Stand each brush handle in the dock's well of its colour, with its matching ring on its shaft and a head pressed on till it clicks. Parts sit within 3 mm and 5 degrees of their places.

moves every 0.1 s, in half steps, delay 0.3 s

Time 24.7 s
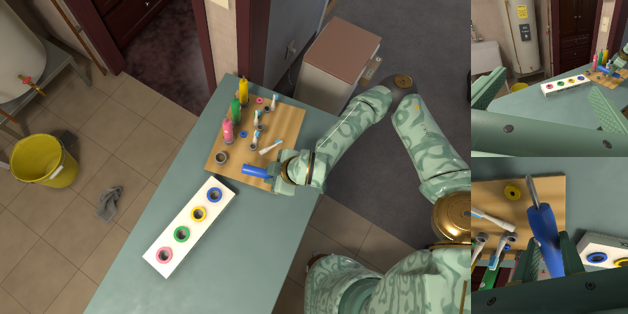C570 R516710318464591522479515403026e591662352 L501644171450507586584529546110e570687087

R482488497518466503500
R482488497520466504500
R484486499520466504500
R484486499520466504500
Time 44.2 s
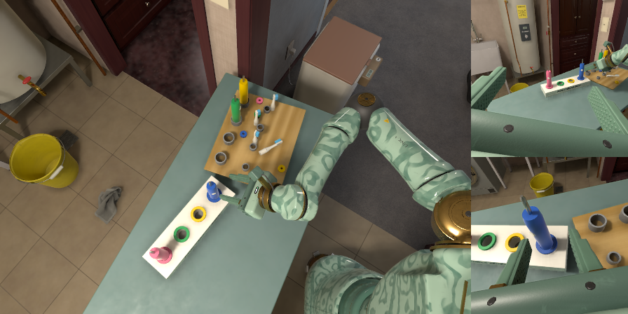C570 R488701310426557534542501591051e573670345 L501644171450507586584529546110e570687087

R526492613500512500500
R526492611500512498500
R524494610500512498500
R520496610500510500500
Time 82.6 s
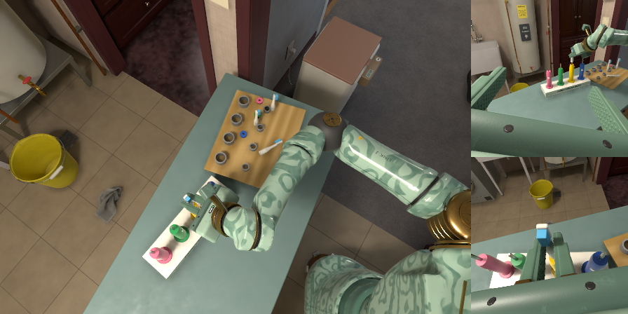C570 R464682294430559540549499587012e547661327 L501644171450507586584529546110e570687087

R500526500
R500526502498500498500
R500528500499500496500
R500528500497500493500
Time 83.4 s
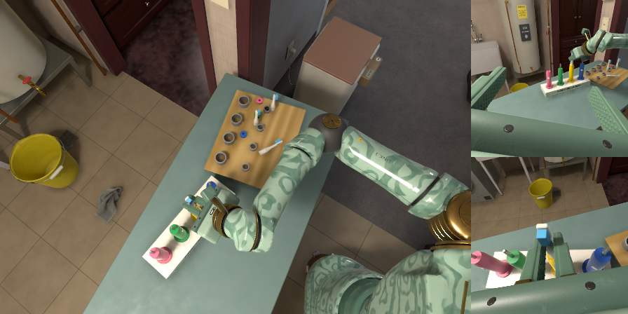C570 R464686294430559540549499587012e547664327 L502644171450507586584529546110e570687087

R500504500500500500500
R500502500500500500521
hold
hold
hold
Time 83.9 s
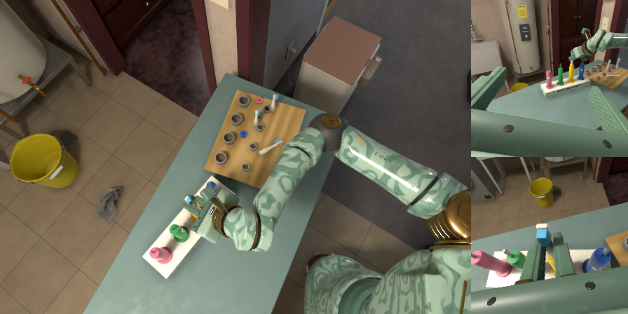C570 R464686294430559540549499587012e547663328 L501644171450507586584529546110e570687087

R502496498
R511490494
R524484490
R545486498
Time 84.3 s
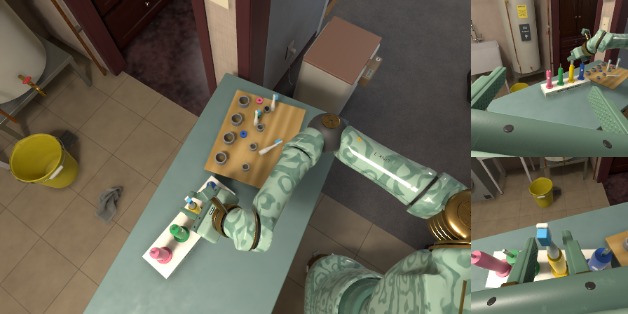C570 R464686294430559540549499587033e547664328 L501644171450507586584529546110e570687087

R563494514
R568516541500498500500
R566536563500496500500
R559548578498496500500
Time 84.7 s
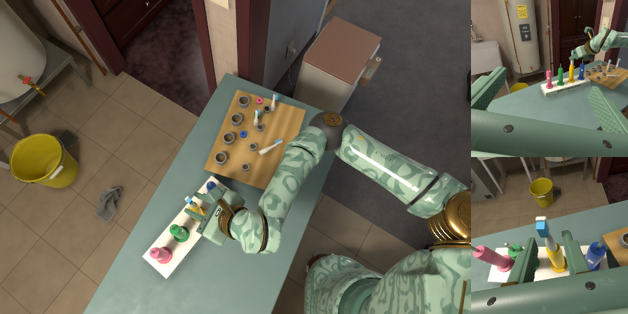C570 R469684293430559540549499587033e548663329 L501644171450507586584529546110e570687087

R553550585498496500507
R549548588500496500500
R545546588500496498500
R541546589500496498500
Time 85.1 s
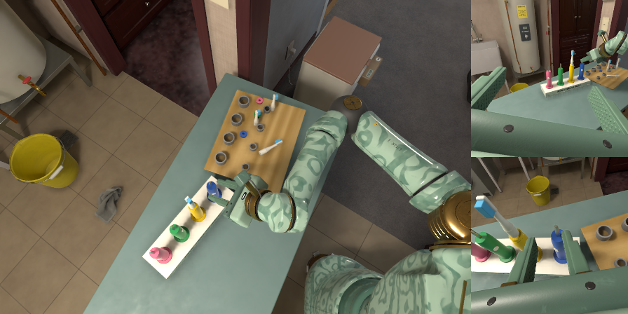C570 R482690304429559538547500588033e564665341 L501644171450507586584529546110e570687087

R538546592498494500500
R536546594
R531546595500496500500
R528546593500496500500
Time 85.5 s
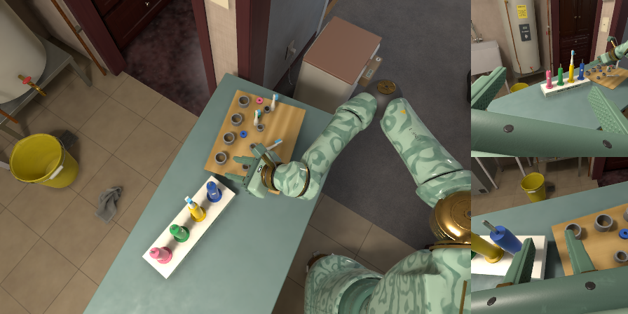C570 R491700322428559536544500590040e585664350 L501644171450507586584529546110e570687087

R524548592498496500500
R519550585498496500500
R511546571
R503538547500498500500
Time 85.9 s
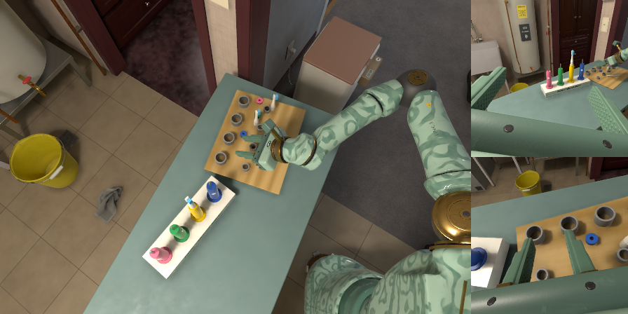C570 R498709342427559533541500591040e602659353 L501644171450507586584529546110e570687087

R500528524
R499514508
hold
hold
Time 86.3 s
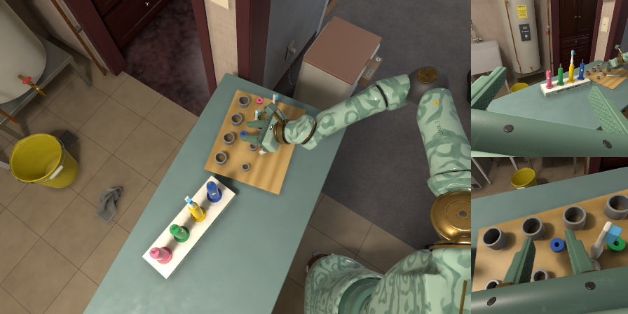C570 R501719357426560531539501592040e606658353 L501644171450507586584529546110e570687087

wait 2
R498500500
hold
R498498498
hold
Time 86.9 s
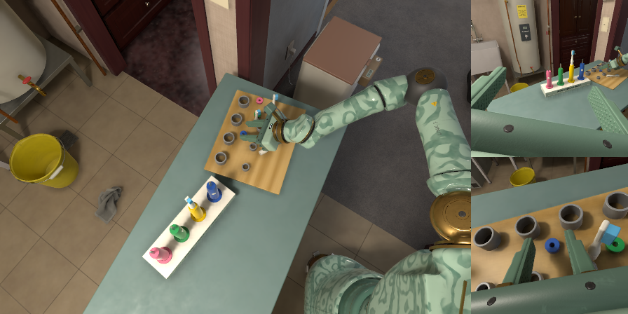C570 R500721358426560531539500592040e606658353 L501644171450507586584529546110e570687087

hold
hold
R498510502
R495520503
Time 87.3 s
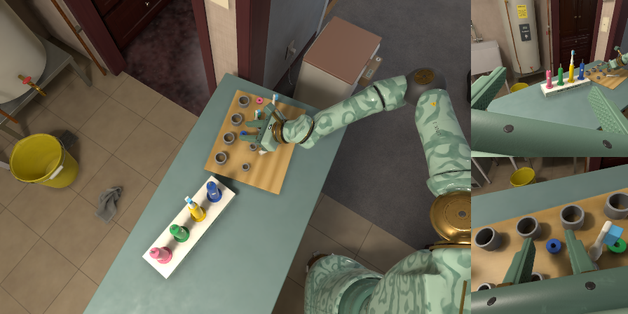C570 R500721358426560531539500592040e605658353 L501644171450507586584529546110e570687087

R493526505500502502500
R493524505
R493518503
R498510502
hold
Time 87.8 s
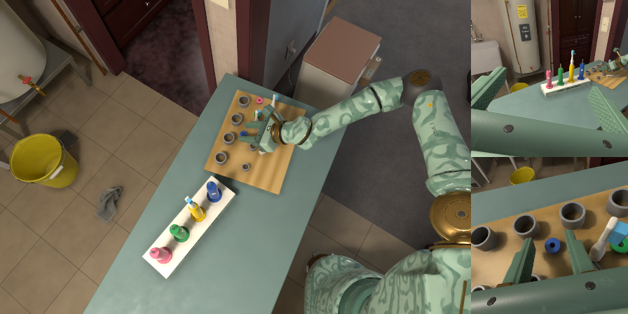C570 R499724358426559531540501592040e604660353 L501644171450507586584529546110e570687087

hold
R500498500
hold
R500498500500500500460
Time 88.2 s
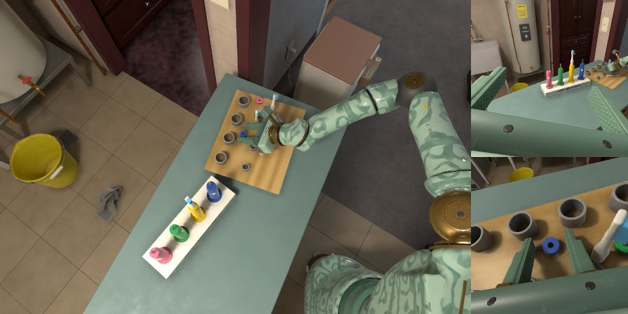C570 R498727359426559532540501592040e602661353 L501644171450507586584529546110e570687087

hold
hold
hold
R500498500
R500486498
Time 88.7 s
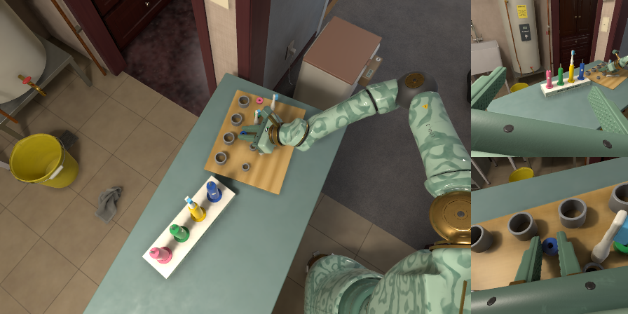C570 R498727359426559532540501592021e602661353 L501644171450507586584529546110e570687087

R499468494
R490448476500498500500
R480432456500496500500
R471426436500494500500
R467428423502492500500
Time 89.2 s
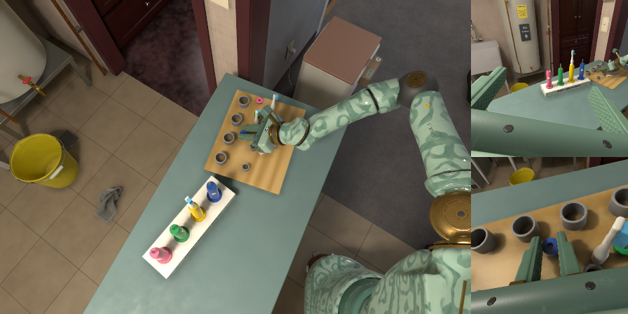C570 R498724358426559532540501592021e603661353 L501644171450507586584529546110e570687087

R466432419502492500500e460500497
R467432417500492500500
R466430419500492500500
R468430419500490500500
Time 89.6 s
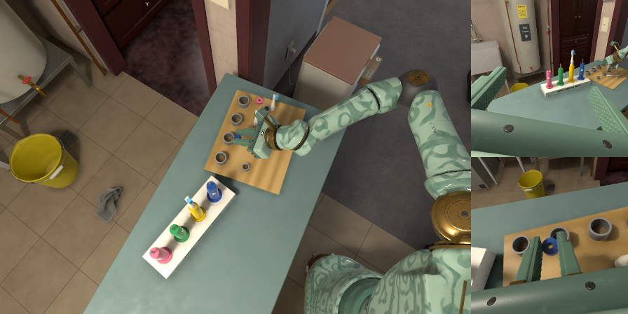C570 R492709346425559529536500593021e600660353 L501644171450507586584529546110e570687087

R466430419500490500500
R466430419500492500500
R468434421500494500500
R469442427500494500500
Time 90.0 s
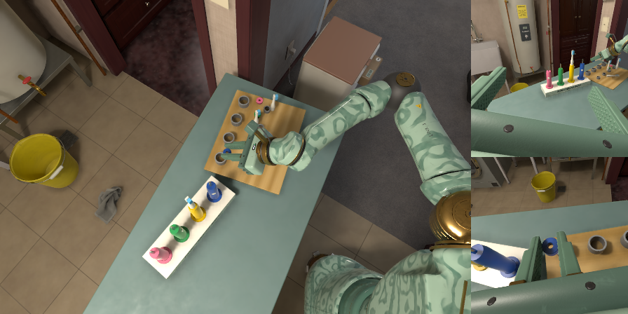C570 R485695329423559525530500595021e590660352 L501644171450507586584529546110e570687087

R472468442
R479494458e459498482
R490516478500498500500e483502493
R498522491
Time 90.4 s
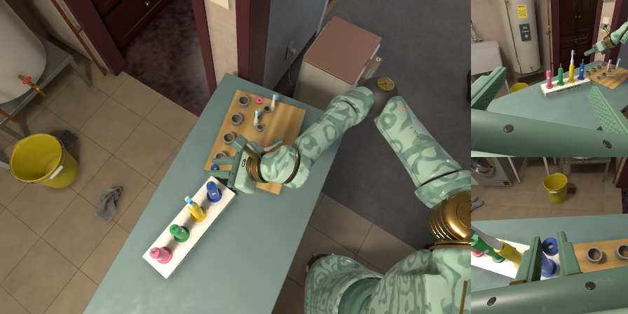C570 R478682313422559521526500597021e576659348 L501644171450507586584529546110e570687087

R502518500
R502506500
hold
hold
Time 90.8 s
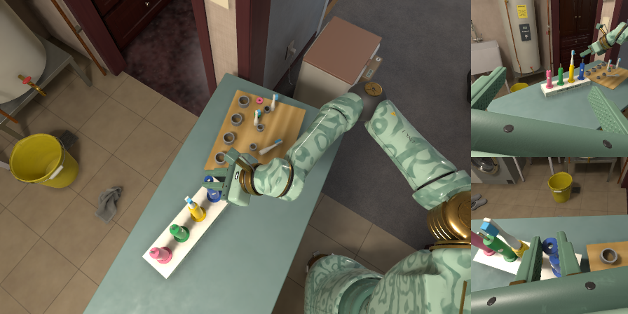C570 R475684307422559519524500597021e571660345 L501644171450507586584529546110e570687087

hold
R500504500498500500500
R500508500
R500512500
R500512500
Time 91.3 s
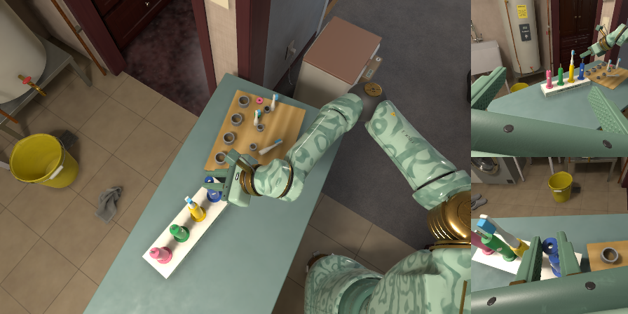C570 R475685307422559519524500597021e571660345 L501644171450507586584529546110e570687087

R500510500
R502510500
R502510500
R502512500
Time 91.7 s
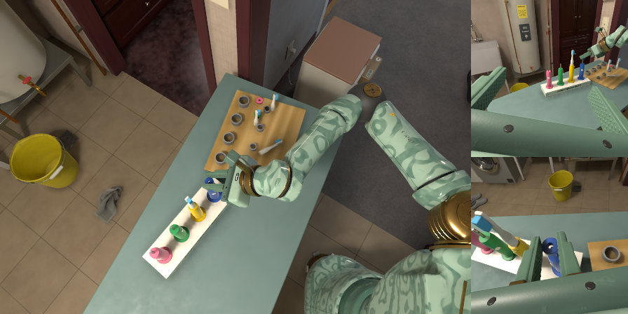C570 R475687307422560519524501597021e571661345 L501644171450507586584529546110e570687087

R500512500
R500512500
R500510500
R502510500
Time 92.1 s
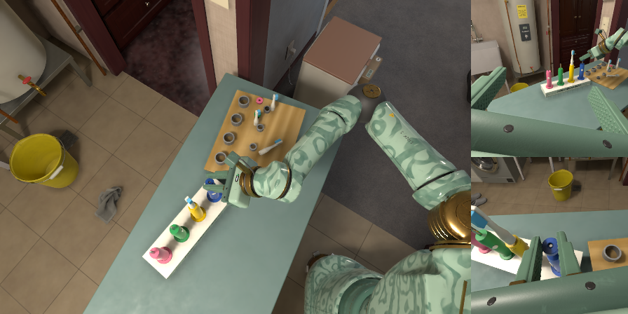C570 R475689307422560519524501597021e571662346 L501644171450507586584529546110e570687087

R502510500
R502510500
R500510500
R500510500498500502519
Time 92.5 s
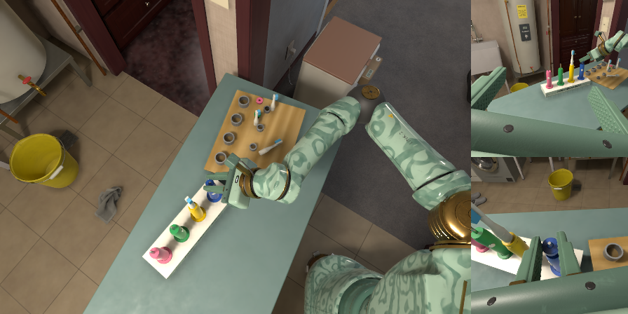C570 R475692307422560519524501597021e571663345 L501644171450507586584529546110e570687087

hold
R502502500500502500500
hold
hold
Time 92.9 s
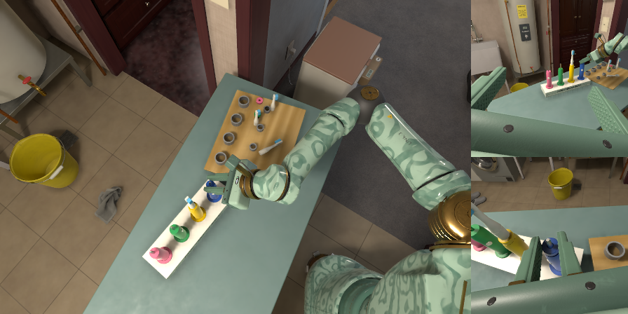C570 R475694307422560519524501597035e572664345 L501644171450507586584529546110e570687087

hold
hold
hold
R513490496
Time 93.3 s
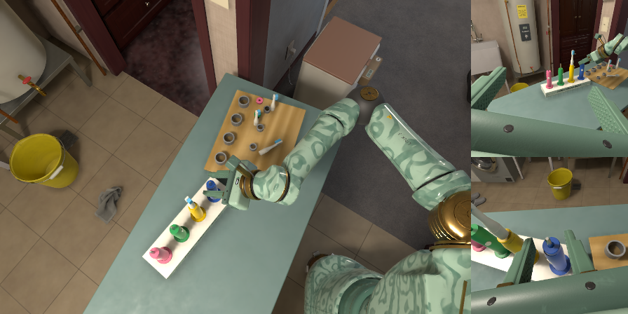C570 R475694307422560519525501597040e571664345 L501644171450507586584529546110e570687087

R527482497
R548482513500498500500
R566488537
R572504562500498500500
R569520578500496500500
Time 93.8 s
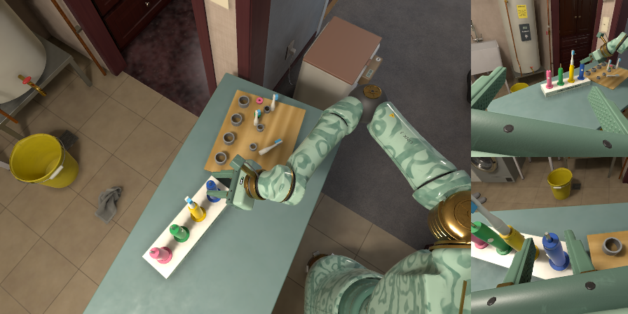C570 R479692307422560519525501597040e573663346 L501644171450507586584529546110e570687087

R564530585
R561532589500496500494
R559532588500496500500
R559534590500496500500
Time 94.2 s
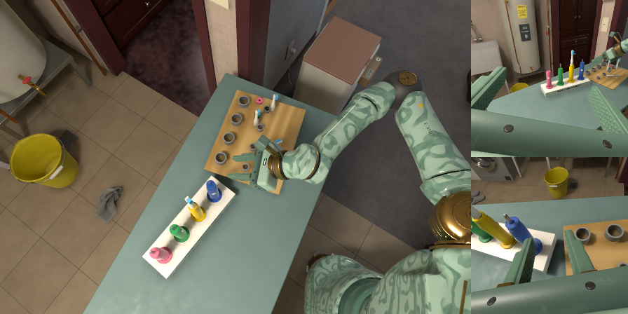C570 R493694320421559518523501597040e592659352 L501644171450507586584529546110e570687087

R554534591500496498500
R552536591500496498500e569478488
R548536592500496500500e555482488
R544538592500496502500e536480490
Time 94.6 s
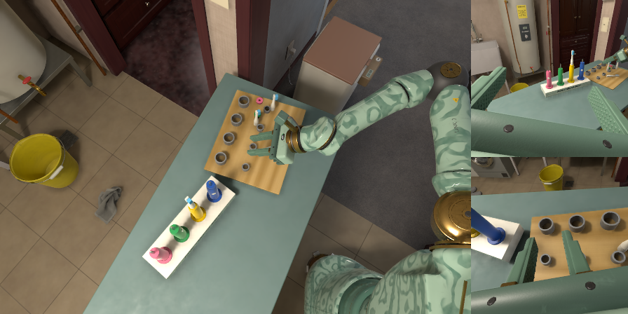C570 R505701339421559515520501598034e613652353 L501644171450507586584529546110e570687087

R535540586500496500500e517480495
R525538574
R505532550
R491522527
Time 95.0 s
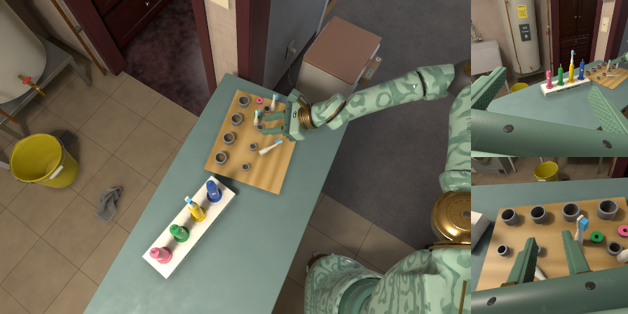C570 R515709358420559513517501599034e625648350 L501643171450507586584529546110e570687087

R490510508
hold
hold
R492504501
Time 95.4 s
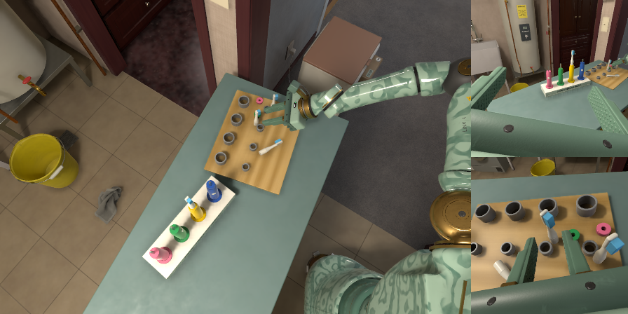C570 R516715367420559513516501599034e623647351 L501644171450507586584529546110e570687087

R483510503502500500500
R477516504
R475518505
R475518504
R479514502
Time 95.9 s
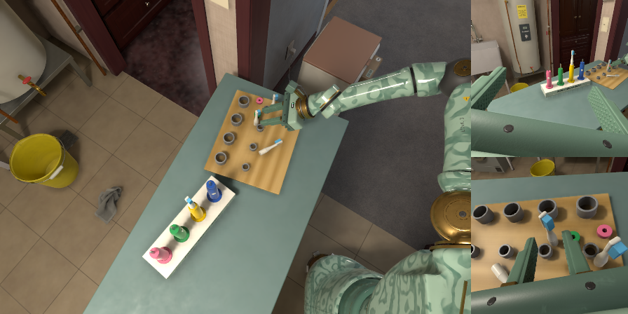C570 R514716367420559513516501599034e620649351 L501644171450507586584529546110e570687087

R487506504
R494502501
hold
hold
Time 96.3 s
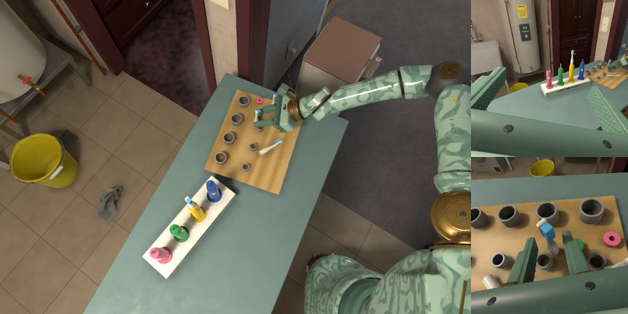C570 R509720368420559513516500599034e616652352 L501644171450507586584529546110e570687087

hold
R500498500500500500466
hold
R502500500
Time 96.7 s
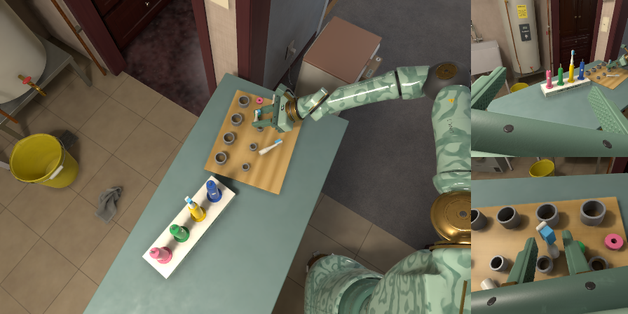C570 R508720368420559513516500599034e615653353 L501644171450507586584529546110e570687087

hold
R502494500
R502480500
R500454500500504500500
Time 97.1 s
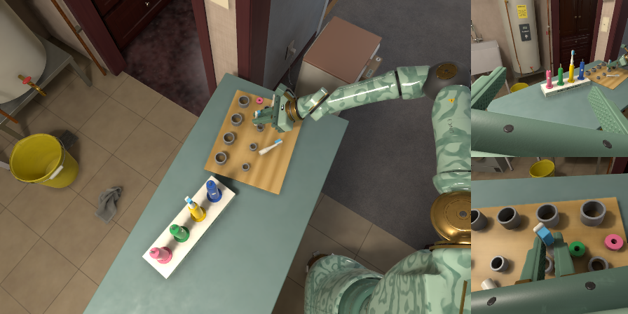C570 R508720368420559513516500599012e615653353 L501644171450507586584529546110e570687087

R498426500500510500500
R495406493500516500500
R490398486500524500500
R484398479500530500500
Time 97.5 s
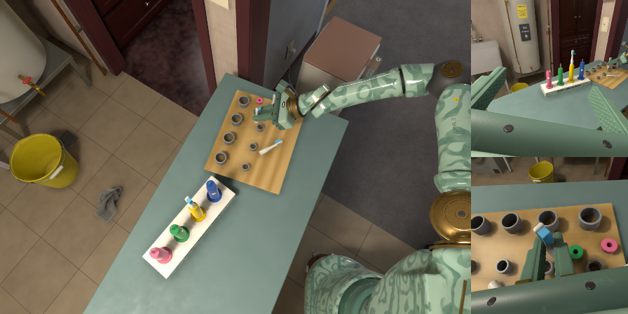C570 R508714368421559515518500598012e616651352 L501644171450507586584529546110e570687087

R475402469500532502500
R469408460500534500500
R466414451500536500500
R463422444500538500500
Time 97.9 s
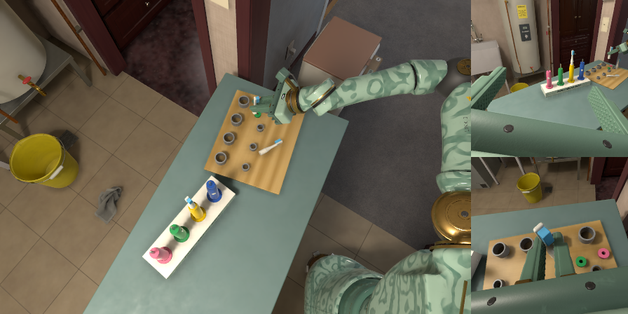C570 R506693365425559528536500593012e619648352 L501644171450507586584529546110e570687087

R461430438500538500500e378534498
R460436432502538500500
R459442427502538500500
R456454421500538498500
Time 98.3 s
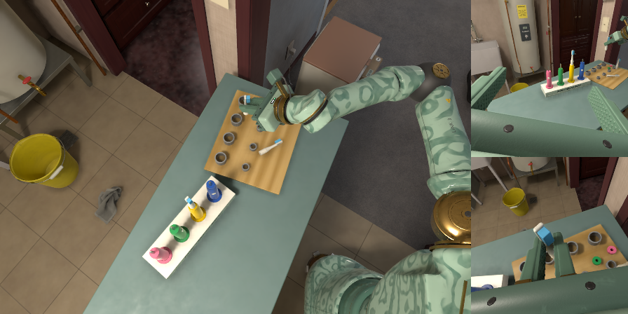C570 R499676354434560546558501581012e605654353 L501644171450507586584529546110e570687087

R455464414500538498500
R454476408502536498500e370460431
R454486406502534500500e392422425
R460502407502532500500e413402421
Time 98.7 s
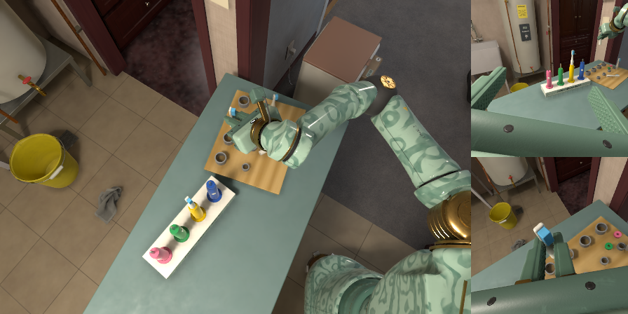C570 R490665339449560561577501563012e576657348 L501644171450507586584529546110e570687087

R466520410500532502500e425402411
R474540422500528502500e439428413
R480556441500522502500e453458426
R490556464498514500500
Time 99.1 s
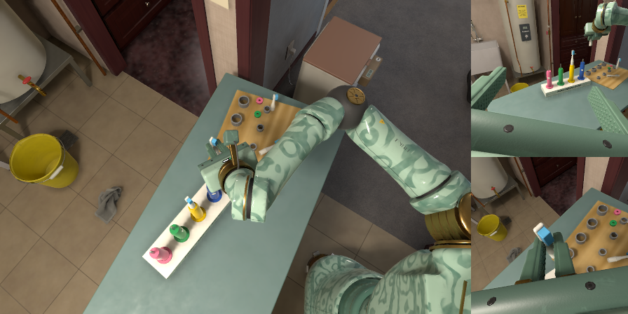C570 R481665320466559573590500543012e552643332 L501644171450507586584529546110e570687087

R497546483
R501528496
hold
hold
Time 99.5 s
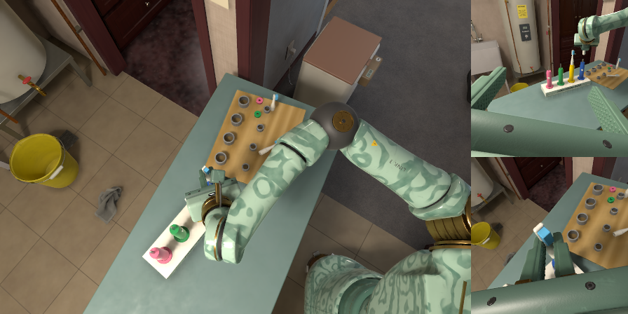C570 R477675309477560577596500529012e541633317 L501644171450507586584529546110e570687087

hold
R500502500
R500506500500500502500
R500508500499502504500
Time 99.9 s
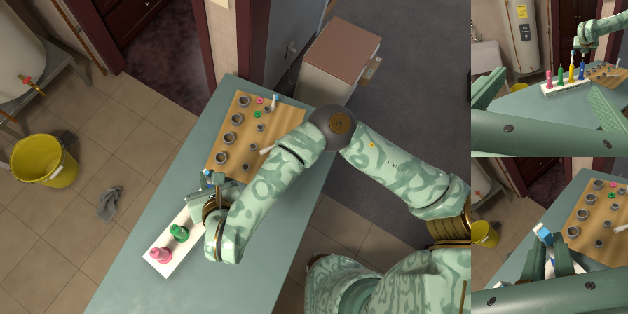C570 R477677309476560576596500529012e541635317 L501644171450507586584529546110e570687087

R502510502499502506500
R502510500
R502510500
R500510500
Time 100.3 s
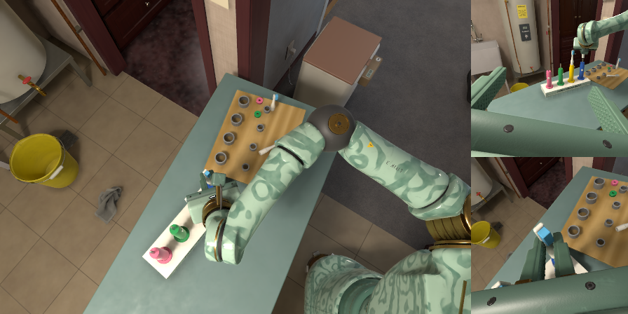C570 R477679309476560576596502528012e541636317 L501644171450507586584529546110e570687087

R500510500
R500508500
hold
hold
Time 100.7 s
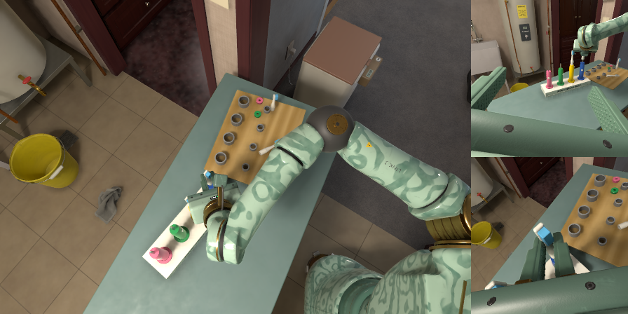C570 R477681309475560576596503528012e541637318 L501644171450507586584529546110e570687087

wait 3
R502500500
hold
hold
R502500502
hold
hold
R502508500
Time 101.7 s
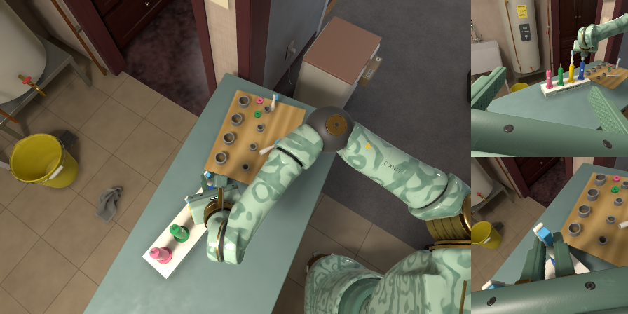C570 R477682309475560576596503528012e540638318 L501644171450507586584529546110e570687087

R502516500
R502522500498500500500
R500530502
R499530504496500497500
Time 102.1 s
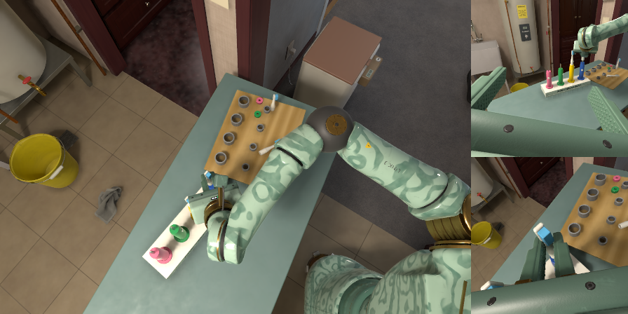C570 R477682309475559577596504528012e540638318 L501644171450507586584529546110e570687087

R502532502494500497500
hold
hold
hold
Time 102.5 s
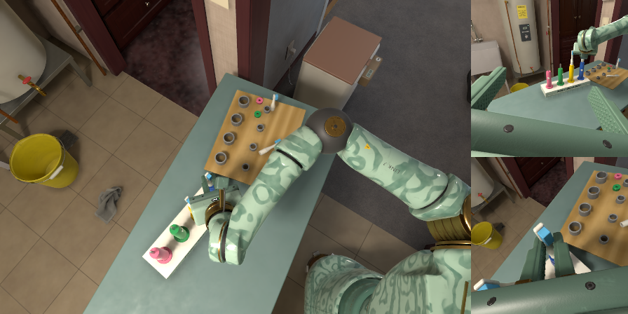C570 R477684309474559577596505529012e540640318 L502643170450507586584529546110e570687087

R501534504
R501538504
R501542504
R499536506
R501538504493500495500
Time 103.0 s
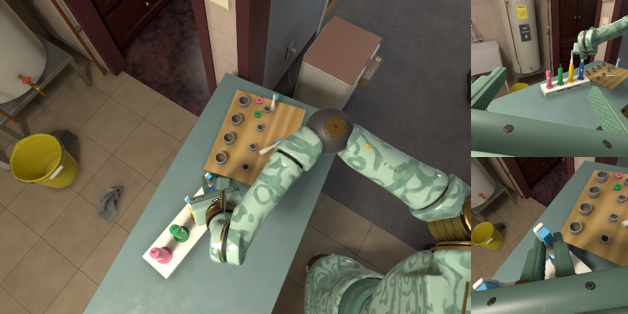C570 R477685309474558577596505529012e540640318 L502643170450506586584529546110e570687087

hold
hold
R501522504497502495500
R502508502499502496500
